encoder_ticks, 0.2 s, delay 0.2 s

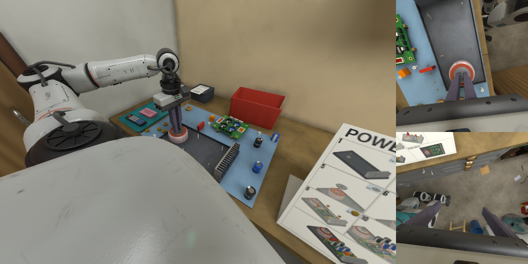R joints 30 117 -7 120 123 -99 23, 275 -416 216, 0 0 -100, 0 -100 0, 128. L joints 84 107 -76 122 -84 95 120, 272 483 74, 1 0 -100, -97 -26 -1, 11. Torso joints 363. Base. Head 58 42. Camera 115 70 439, 40 63 -67, 84 -54 0
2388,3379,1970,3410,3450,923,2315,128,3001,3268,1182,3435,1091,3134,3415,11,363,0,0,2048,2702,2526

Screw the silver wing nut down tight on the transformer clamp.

2390,3379,1968,3410,3450,923,2314,128,3007,3266,1178,3435,1092,3137,2854,0,364,0,0,2048,2701,2526
